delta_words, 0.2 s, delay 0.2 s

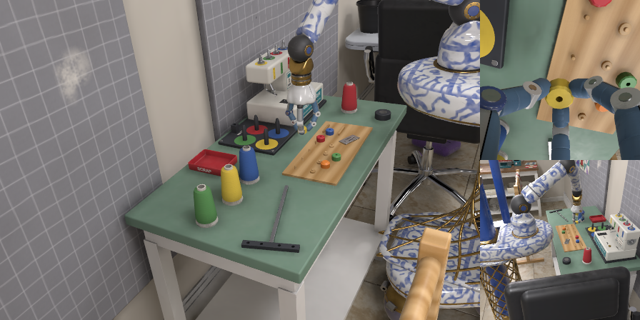R 134 631 1268, -1 100 -1, 72 0 -70, 20, tips 0 -18 146, 15 9 146, -15 9 146. Base. Camera 1470, -5 50 87, 100 10 0

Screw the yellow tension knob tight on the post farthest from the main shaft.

R left 27 up 71 away 75 ccw 4 close 15t500521489i474484482m526483481 B500500500
